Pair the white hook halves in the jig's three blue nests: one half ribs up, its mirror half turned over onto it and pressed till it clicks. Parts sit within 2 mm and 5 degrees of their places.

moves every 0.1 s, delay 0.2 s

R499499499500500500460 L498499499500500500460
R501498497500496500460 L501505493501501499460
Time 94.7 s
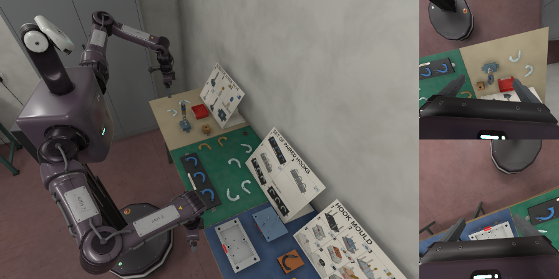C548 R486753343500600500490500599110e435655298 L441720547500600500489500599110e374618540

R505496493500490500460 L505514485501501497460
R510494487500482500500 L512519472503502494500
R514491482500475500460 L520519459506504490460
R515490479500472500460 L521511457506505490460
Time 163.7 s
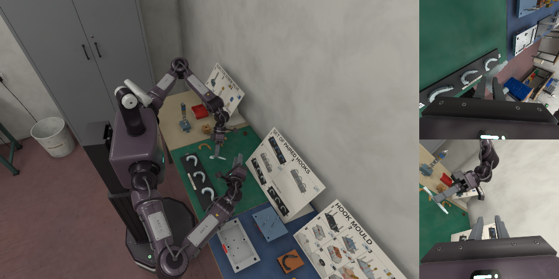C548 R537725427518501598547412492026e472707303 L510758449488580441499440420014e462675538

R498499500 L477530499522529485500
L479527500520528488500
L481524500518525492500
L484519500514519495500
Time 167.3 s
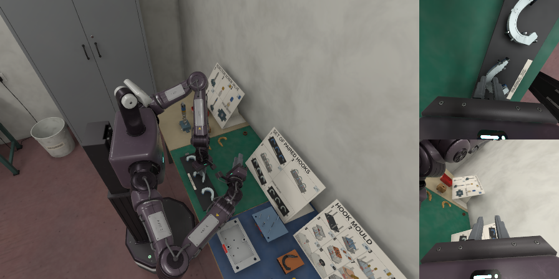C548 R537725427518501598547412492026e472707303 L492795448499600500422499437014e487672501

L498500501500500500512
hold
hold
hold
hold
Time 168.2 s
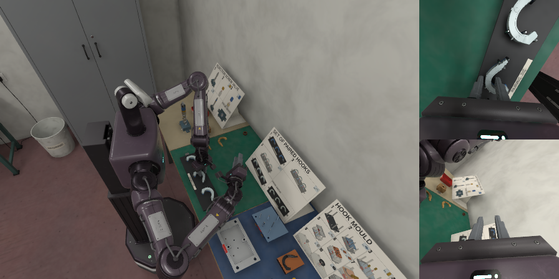C548 R537725427518501598547412492026e472706303 L492795448499600500422499437026e487672501

L499460501
L499455501e479471510
L499455501e477473509
L499464500e482481508
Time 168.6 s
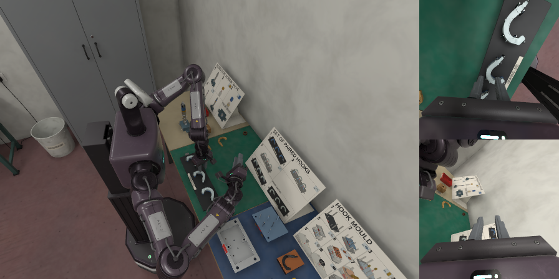C548 R537725427518500598547412492026e472706303 L492781448500600500422500437026e482665504

L499479501
L500491501
hold
hold
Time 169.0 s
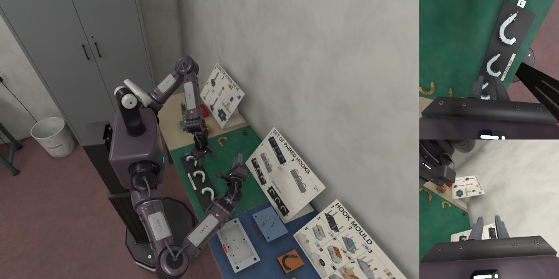C548 R537725427518500598547412492026e472707303 L492767448499600500422500437026e474656508

hold
hold
hold
hold
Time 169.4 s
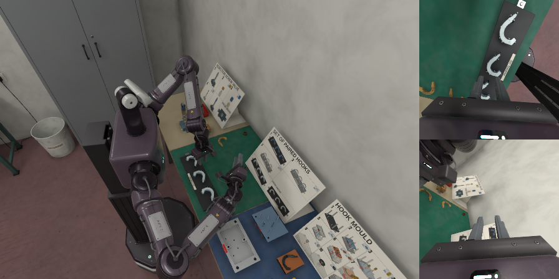C548 R537725427518501598547412492026e472707303 L492767448499600500422499437026e474655508

hold
hold
hold
hold
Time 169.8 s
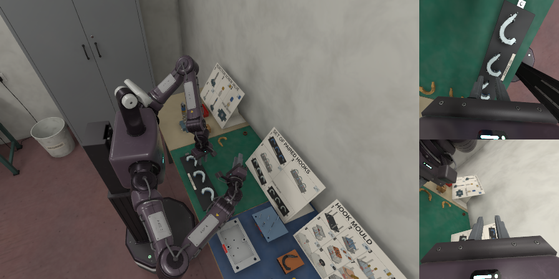C548 R537725427518501598547412492026e472707303 L492767448499600500422499437026e474655508

done
